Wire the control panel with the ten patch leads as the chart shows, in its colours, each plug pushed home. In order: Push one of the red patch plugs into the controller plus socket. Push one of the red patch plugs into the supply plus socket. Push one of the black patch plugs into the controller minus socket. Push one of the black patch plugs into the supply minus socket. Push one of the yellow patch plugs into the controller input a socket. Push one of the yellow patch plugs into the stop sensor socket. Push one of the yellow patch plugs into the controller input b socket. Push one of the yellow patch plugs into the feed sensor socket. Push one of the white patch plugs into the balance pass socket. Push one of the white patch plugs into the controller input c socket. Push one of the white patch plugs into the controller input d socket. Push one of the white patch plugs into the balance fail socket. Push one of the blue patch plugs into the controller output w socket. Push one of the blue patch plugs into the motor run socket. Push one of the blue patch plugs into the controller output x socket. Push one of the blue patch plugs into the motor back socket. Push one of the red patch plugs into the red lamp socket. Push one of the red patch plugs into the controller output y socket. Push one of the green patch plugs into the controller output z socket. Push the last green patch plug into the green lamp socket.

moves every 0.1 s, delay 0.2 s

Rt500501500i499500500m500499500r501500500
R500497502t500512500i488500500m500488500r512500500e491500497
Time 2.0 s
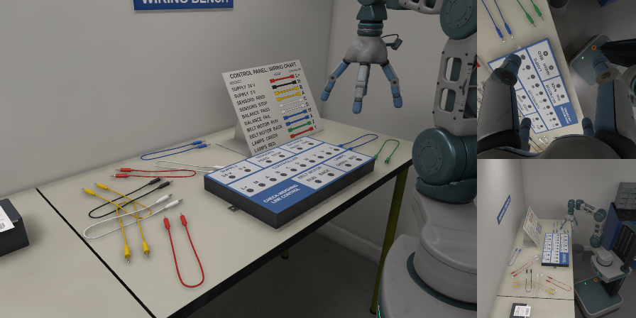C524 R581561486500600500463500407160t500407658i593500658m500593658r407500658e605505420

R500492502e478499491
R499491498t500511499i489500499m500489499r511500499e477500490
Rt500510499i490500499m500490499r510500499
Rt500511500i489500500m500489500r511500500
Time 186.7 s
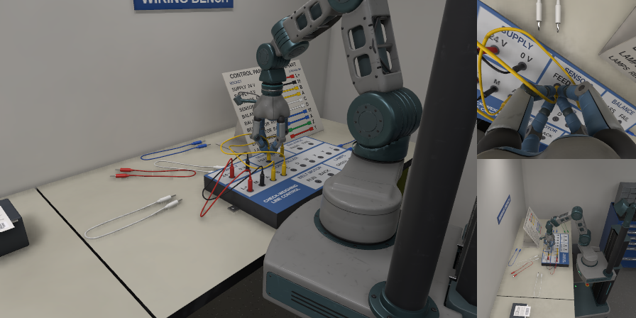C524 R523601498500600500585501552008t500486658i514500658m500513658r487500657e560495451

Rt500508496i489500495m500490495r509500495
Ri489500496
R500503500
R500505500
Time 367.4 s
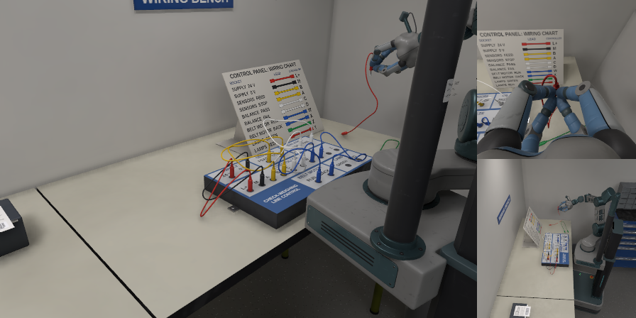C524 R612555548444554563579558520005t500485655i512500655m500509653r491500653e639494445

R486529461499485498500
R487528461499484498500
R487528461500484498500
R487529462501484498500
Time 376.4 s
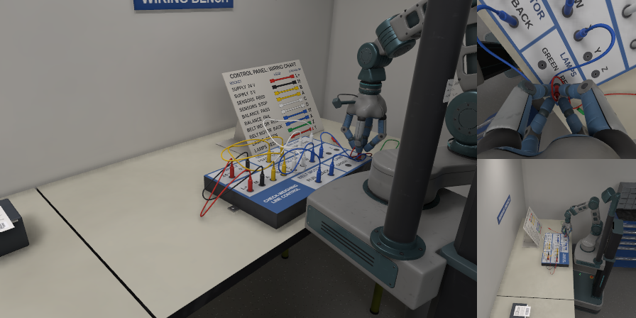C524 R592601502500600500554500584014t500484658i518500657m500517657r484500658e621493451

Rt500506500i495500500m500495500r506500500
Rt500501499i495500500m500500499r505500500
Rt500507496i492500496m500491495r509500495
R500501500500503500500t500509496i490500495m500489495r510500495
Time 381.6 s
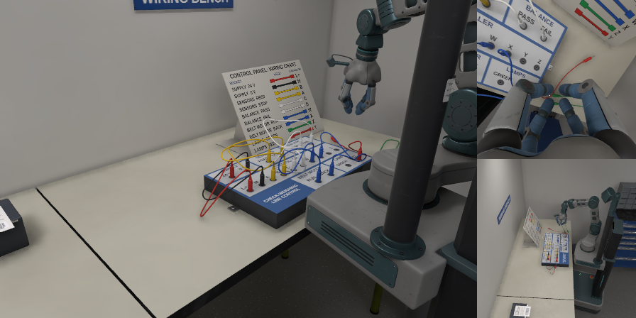C524 R592580531498598522583489555022t500479657i520500657m500521658r480500657e621494454

R499503524508468491500
R499503524508469491500
R499504525508470490500
R499505525508470489500
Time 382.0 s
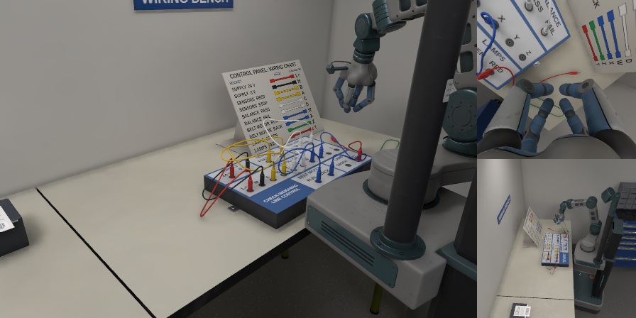C524 R591581542497595532547473584023t500479657i520500657m500521658r480500657e619494459

R499506524508470488500
R499506525508470488500
R499507525508471487500
R498508526508472486500
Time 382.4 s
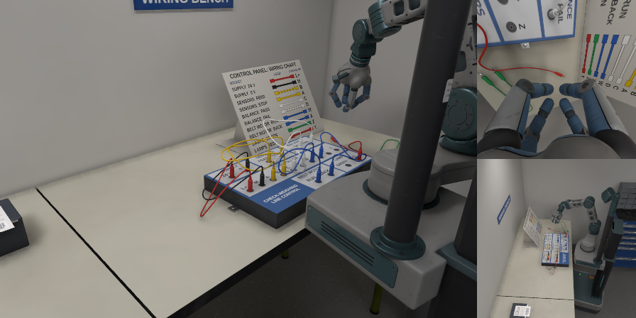C524 R591583553496591541501459591023t500479657i520500657m500521658r480500657e618496465

R497510526508472486500
R498513526508473486500
R499521521508473485500e496513515
R499527514508475485500e496514513
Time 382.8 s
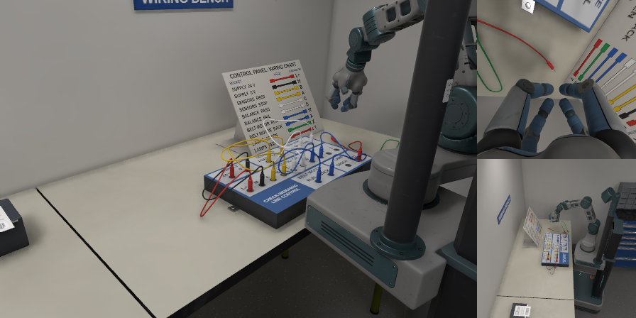C524 R590587564495587549455455577023t500479657i520500657m500521658r480500657e615499473

R499529506506481489500
R500527501504488493500
R500518499
R500507499501499499500
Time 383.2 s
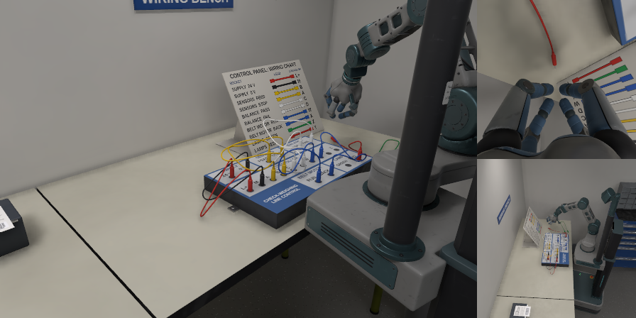C524 R590598570494583555426460553023t500479657i520500657m500521658r480500657e613504478

hold
hold
R501515499508499501500
R502530499515499502500e496515501
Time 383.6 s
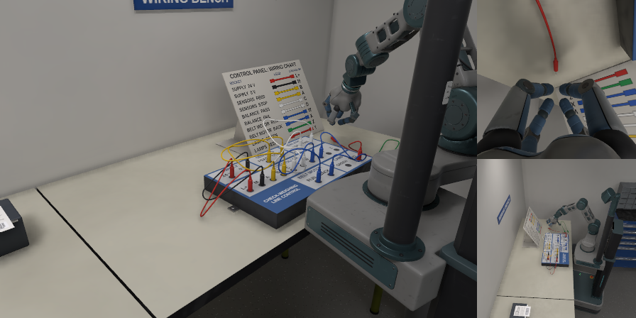C524 R590601570494583556423460551023t500479657i520500657m500521658r480500657e613505478

R503536498518498503500e495522505
R501533498518498503500e492525508
R501526498511499502500
R500517498
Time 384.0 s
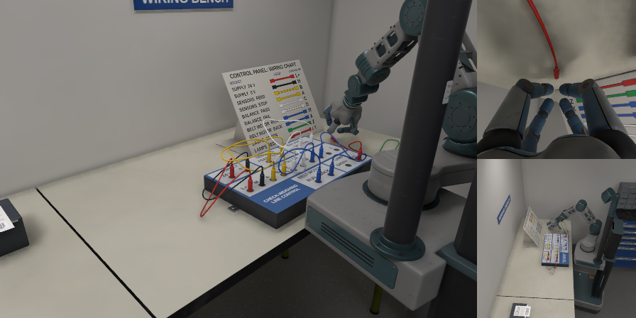C524 R591613570491569571424449540023t500479657i520500657m500521658r480500657e610513481

R500508499501500500500
hold
hold
R500503499t500498501i502500501
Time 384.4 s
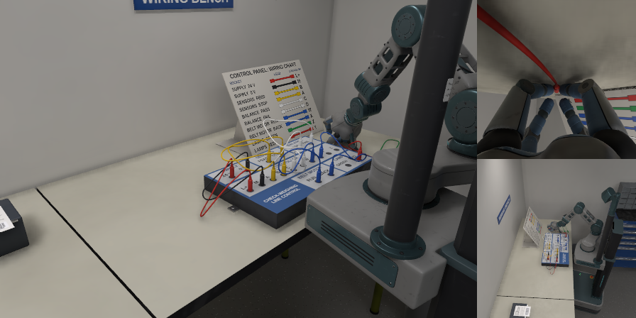C524 R591618570490564576424446535022t500480657i520500657m500521658r480500657e609516483

R500504499
hold
Rt500497501i503500501
Rt500498501i497500501m500494500r504500501
hold
Rt500499501i496500501
Rt500509496i487500492m500486492r513500492
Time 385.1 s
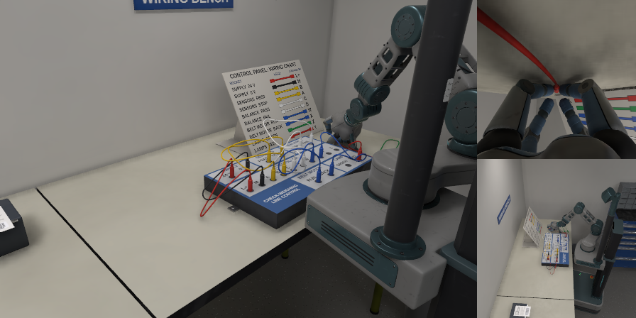C524 R591618570490564576424446535019t500481657i519500657m500519658r481500658e609516483

Rt500518490i473500482m500474482r527500482
R499503500t500522487i468500476m500470477r530500477
Rt500522486i467500475m500474479r527500479
Rt500524485i465500473m500472477r529500477
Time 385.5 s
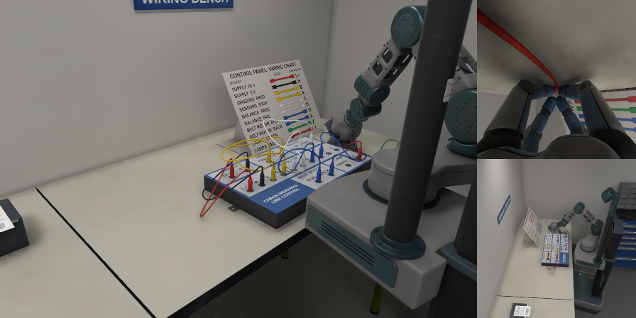C524 R591619570490564576424446535006t500484655i515500656m500508653r490500653e609517483

Rm500471477r529500477
hold
hold
R499499499
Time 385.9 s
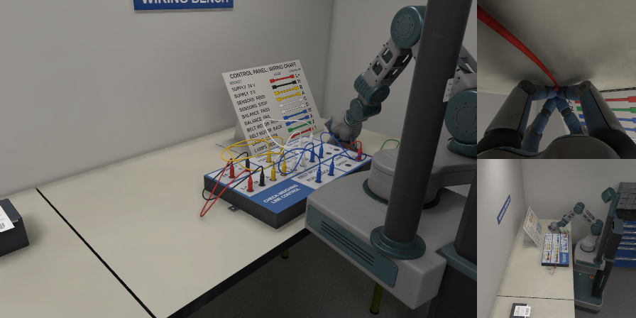C524 R591619570490564576424446535003t500486654i513500655m500508652r491500653e609516483

R499495499
R500490500t500520488i468500477m500474480r527500480
R500486500t500515492i475500484m500481487r520500487
R500484500t500510495i483500490m500488493r513500492
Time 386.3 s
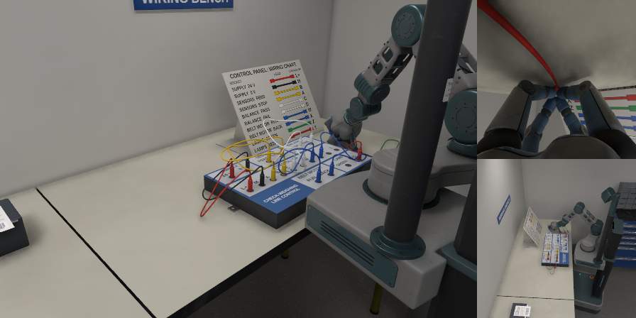C524 R590616570490564576424446535003t500486654i513500655m500508652r491500653e609515482

R500483500t500508496i486500491m500491494r510500494
R500489500i486500492m500490494
hold
hold
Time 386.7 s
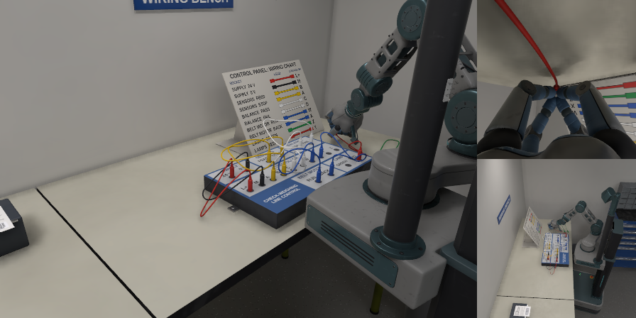C524 R591610569490564576424446536004t500485655i513500655m500509653r490500653e611511479

hold
hold
R499493497496501504500
R498485492492502508500
R497481487486504513500t500510495i484500490m500488492r513500492
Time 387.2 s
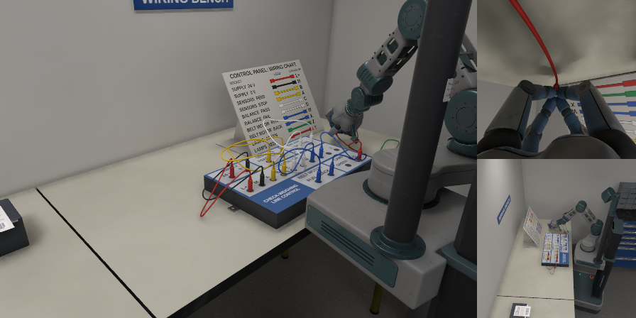C524 R590610569489565575424446536004t500485655i513500655m500509653r490500653e612510478

R497482485481506518500
R496484484478507519500t500512493i480500487m500484489r517500489
R496486482477507519500t500515491i476500484m500480486r521500486
R495488481476507518500t500518489i472500480m500477483r524500482
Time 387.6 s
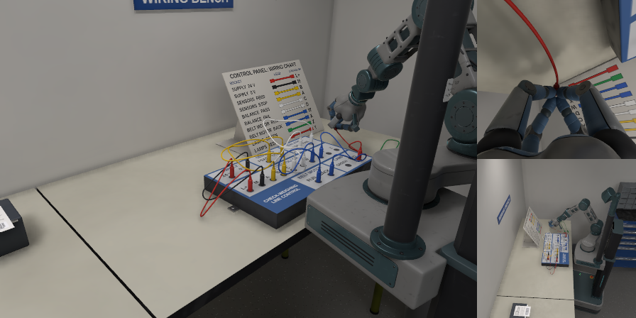C524 R589603563479577561440441554004t500485655i513500655m500509653r490500653e619503473

R495489481476508518500t500520487i469500477m500474480r527500479
R494490481475508517500t500523485i466500473m500471476r530500476e514506508
R495492480475508516500e513507513
R496494479474508514500e511506518
